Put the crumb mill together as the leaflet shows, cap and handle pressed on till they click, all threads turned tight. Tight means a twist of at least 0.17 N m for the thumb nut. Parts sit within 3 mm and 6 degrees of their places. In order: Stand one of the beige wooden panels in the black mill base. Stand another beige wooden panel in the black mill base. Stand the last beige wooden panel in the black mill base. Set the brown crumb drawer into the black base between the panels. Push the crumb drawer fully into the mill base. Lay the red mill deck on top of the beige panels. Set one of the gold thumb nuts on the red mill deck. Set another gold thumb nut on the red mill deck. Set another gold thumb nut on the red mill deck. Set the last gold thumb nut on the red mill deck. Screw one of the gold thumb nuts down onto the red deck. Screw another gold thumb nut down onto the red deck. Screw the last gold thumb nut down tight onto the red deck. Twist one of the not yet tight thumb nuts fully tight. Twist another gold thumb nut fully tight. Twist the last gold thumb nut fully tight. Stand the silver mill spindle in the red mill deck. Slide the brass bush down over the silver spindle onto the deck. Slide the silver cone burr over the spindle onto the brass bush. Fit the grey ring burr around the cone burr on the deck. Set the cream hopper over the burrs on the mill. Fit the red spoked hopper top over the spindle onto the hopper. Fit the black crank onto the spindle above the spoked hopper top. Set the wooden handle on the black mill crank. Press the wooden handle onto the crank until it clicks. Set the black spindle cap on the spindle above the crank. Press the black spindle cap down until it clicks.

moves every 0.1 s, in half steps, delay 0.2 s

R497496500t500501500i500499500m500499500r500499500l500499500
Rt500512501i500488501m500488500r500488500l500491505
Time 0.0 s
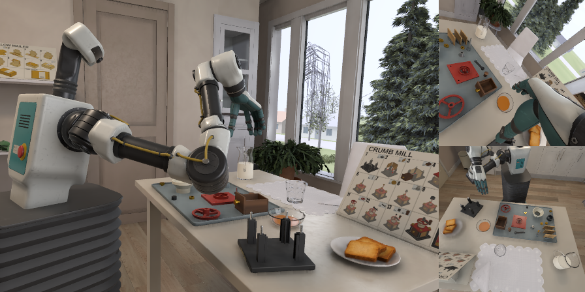C506 R516514494500600500564500577096t515488623i521606624m504606625r487607622l472604602e492532431

R497494500t500511501i500487501l500492504
Rt500515501i500487501m500488500r500489500
Rt500513500i500488500m500488500r500489500l501490504
Rt500513500i500488500m500488500r500488500l500487502
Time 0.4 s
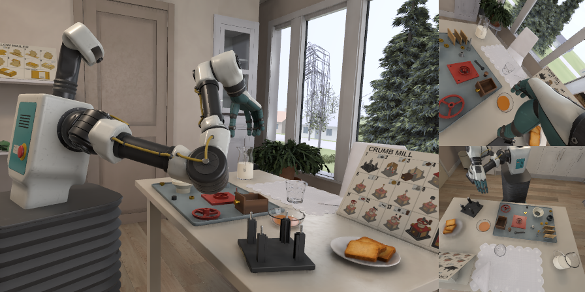C506 R516514494500600500564500577081t515498624i521594625m504596625r487596622l472596607e492532431

Rt500512500i500490500m500488500r500488500l500487501
Rt500512500i500489500m500488500r500488500l500490500
Rt500510500i500488500m500488500r500488500l500490499
Rt500509500i500495500m500493500r500490500l500496500
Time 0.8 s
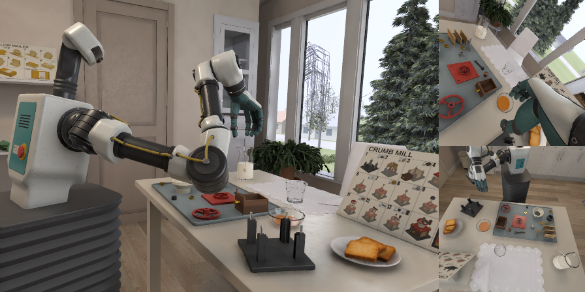C506 R516514494500600500564500577052t515513624i521580626m504582625r488582622l473581609e492532431

Rt500502500i500495500m500495500r500495500l500496500 B501504499
Rt500503500m500497500r500497500l500498500 B504513495
Rt500502499i500496499 B508525489
R491492509t501511498i500493499m500496499 B512537484
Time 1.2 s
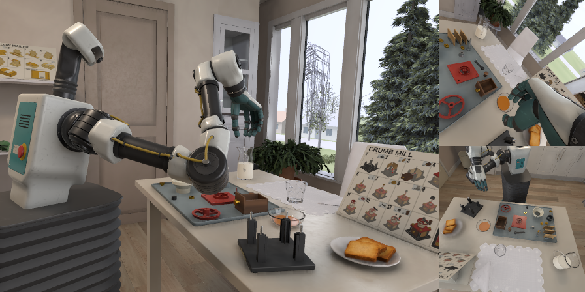C506 R516514494499600501564500577035t515522625i521572626m504573625r488572622l472575609e492532432

Rt500501500i500500499m500499500 B516546481
Ri500502501 B518553478
B519558475
B520560474
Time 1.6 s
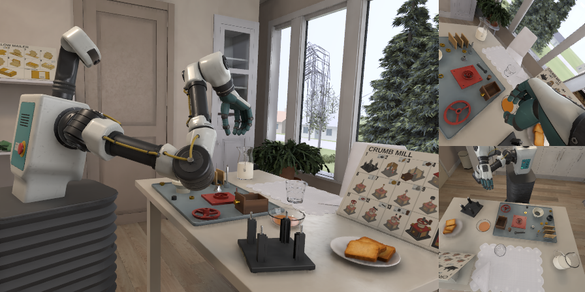C506 R507514502500600501568500573025t515527624i521567625m504569625r488570622l472573609e483533441

B520559475
Ri500500499 B518554478
B516547480
B513538484
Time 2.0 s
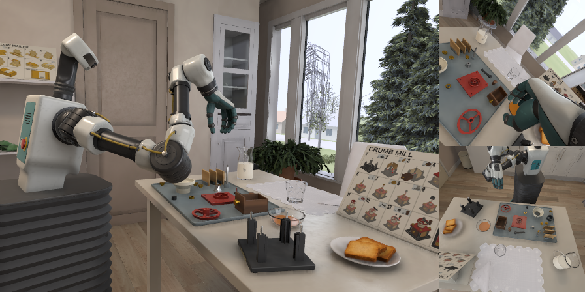C506 R497514514500600500573500568030t515524624i521570626m504569625r488570622l472573609e466532455

B509528488
B504515493
hold
hold
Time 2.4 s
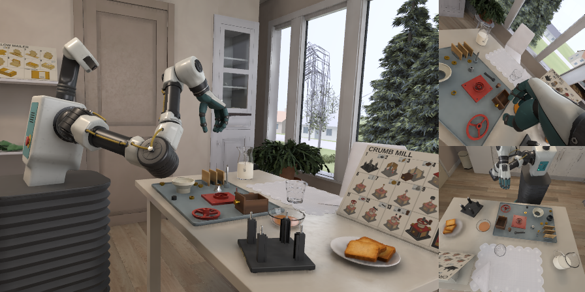C506 R489514524500600500576500564030t515524624i521570625m504569625r488570622l472573609e455532464

hold
hold
hold
hold
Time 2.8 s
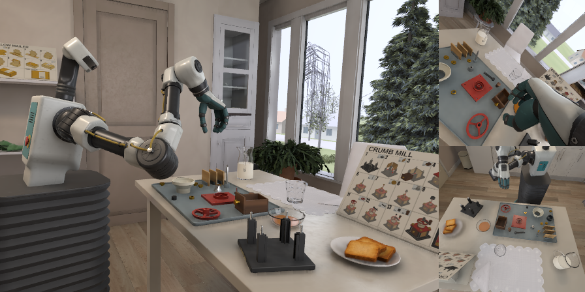C506 R490514522500600501577500564030t515524624i521570625m504569625r488570622l472573609e454532465

hold
hold
R520498514509504501500
R546500532517508504500
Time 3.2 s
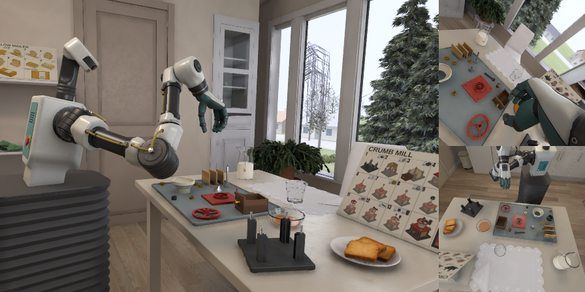C506 R489514523500600500577500564030t515524624i521570625m504569625r488570622l472573609e455532466

R568506550524514507500
R578510559529516508500
R583514563530518506500
R579516565528520505500
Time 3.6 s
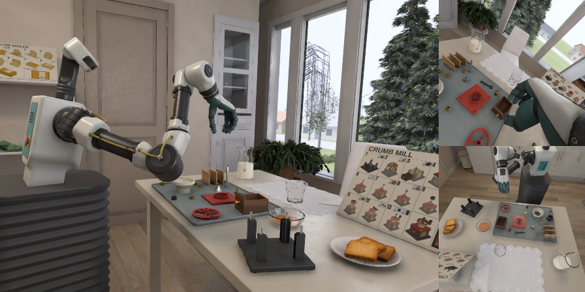C506 R500515531496599514581495558030t515524624i521570625m504569625r488570622l472572609e457537476

R576522570523520506500
R571530577520518507500
R560538581515516506500
R552544583513516506500
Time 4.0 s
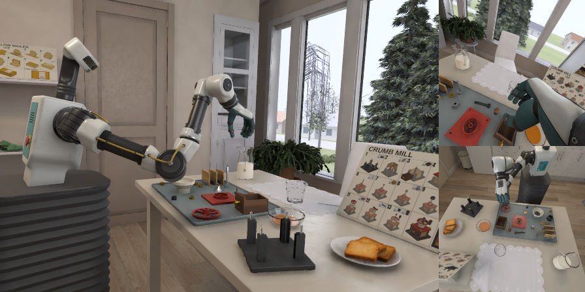C506 R517520546493594533588490546030t515524624i521570625m504569625r488570622l472572609e459543495

R540546586508514506500
R529548591504510505500
R516548596498508503500
R506548599495506504500
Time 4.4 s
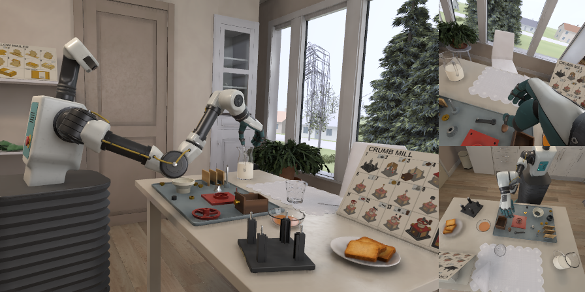C506 R527530564491591541593493536030t515524624i521570625m504569625r488570622l472572609e457546514

R493548600492502501500
R484544599490500500500
R474544599486498500500
R467540599484496499500
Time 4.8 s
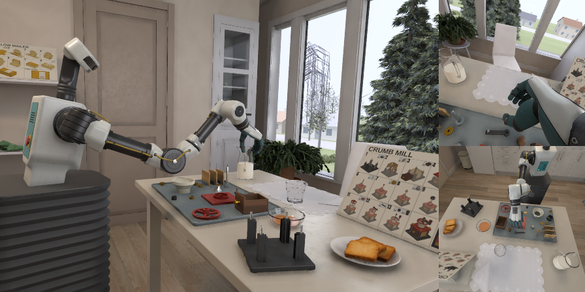C506 R528541585490592537594497534030t515524624i521570625m504569625r488570622l472572609e451545532

R458538598485494497500
R451534598483492496500
R445532593483488493500
R439530591481486492500
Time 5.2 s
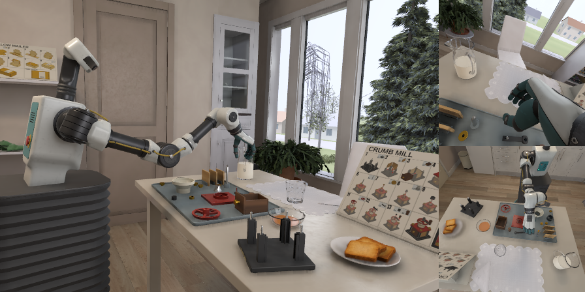C506 R521550605489596526593500537030t515524624i521570625m504569625r488570622l472572609e443542547

R435528589482486490500
R431524588482484490500
R430526586481484489500
R434526581484486489500
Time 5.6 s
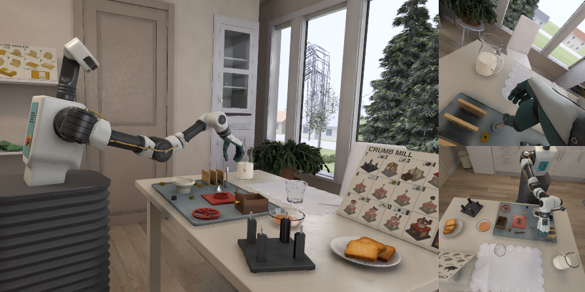C506 R509557624493599512588501547030t515524624i521570625m504569625r488570622l472572609e433539560

R449532559490488490500
R468534536493492493500
R485524514
hold
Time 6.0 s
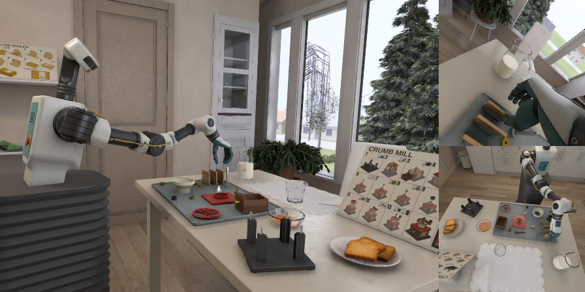C506 R498564638499600501583500555030t515524624i521570625m504569625r488570622l472572609e424534568

hold
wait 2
R496496499
R494494498
R494492498
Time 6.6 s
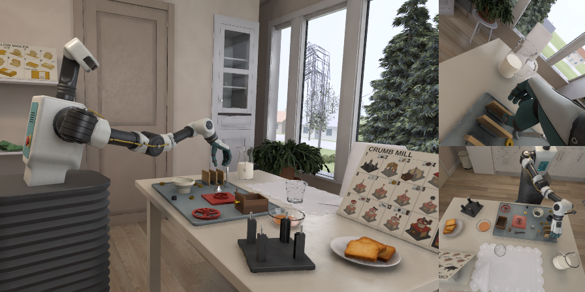C506 R497567640500600500583500556030t515524624i521570625m504569625r488570622l472572609e423534569

hold
hold
hold
R498510499t500505500i500496500m500495500r500495500l500495500
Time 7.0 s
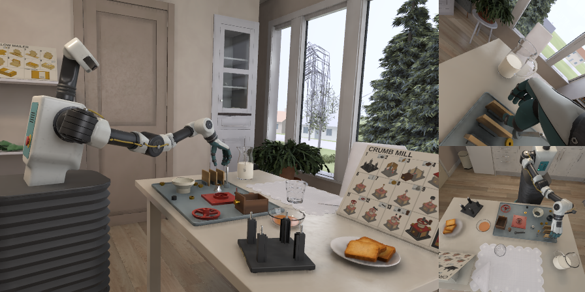C506 R496566639500600500583500556030t515524624i521570625m504569625r488570622l472572609e422535569

R500524500
R498536499499498502500m500495500r500494500l500495500
R498534499t500504500i500496500m500495500r500494500l500495500
R498526499500500500500t500504500m500495500r500494500l500495500
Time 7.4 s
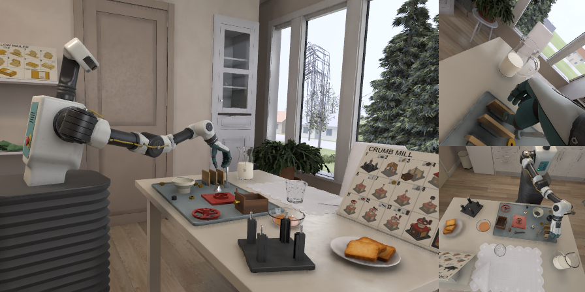C506 R497570640500600500583500556022t515528624i521567625m504565625r488566622l472568609e422535568

R497514500t500504500i500496500m500495500r500494500l500495500
Rt500504500i500496500m500495500r500494500l500495500
Rt500504500i500496500m500495500r500494500l500495500
Rt500504500i500496500m500494500r500494500l500495500
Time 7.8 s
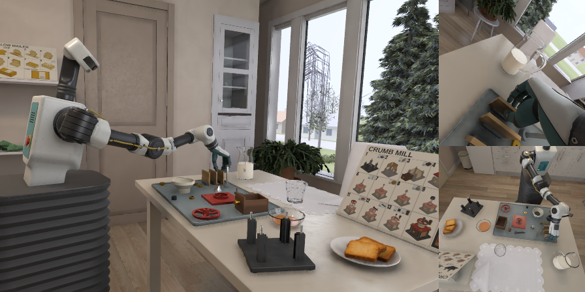C506 R497575640500600500583501556013t515533624i521563625m504560626r488559622l472562609e423537568

Rt500504500i500496500m500494500r500495500l500495500
Rt500505500i500496500m500495500l500495500
Rt499500500i500496500m500500499l500496500
R496498499t500500499i500496500
